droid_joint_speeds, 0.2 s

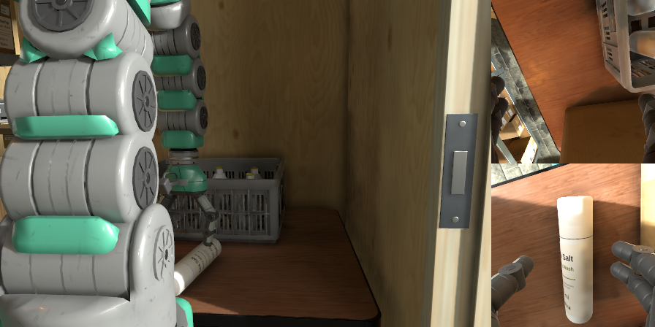R joints -9 7 -2 33 9 11 -83, 437 -146 820, -7 0 -100, 8 100 0, 77, tips 0 -48 146, 12 46 147, -12 46 147. L joints -9 12 5 15 -8 27 84, 677 191 983, 0 0 -100, -18 -98 0, 126, tips 0 75 145, 12 -74 147, -12 -74 147. Camera -276 -465 1113, 95 25 -19, 25 -97 -3

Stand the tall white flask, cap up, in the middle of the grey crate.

[-0.01, 0.02, 0.01, 0.01, -0.01, -0.04, 0.01, 0.39, 0.000, 0.000, 0.000, 0.000, 0.000, 0.000, 0.000, 0.000, 0.000, 0.00, 0.00, 0.00, 0.00, 0.00, 0.00, 0.00, 0.00, 0.000, 0.000, 0.000, 0.000, 0.000, 0.000, 0.000, 0.000, 0.000]
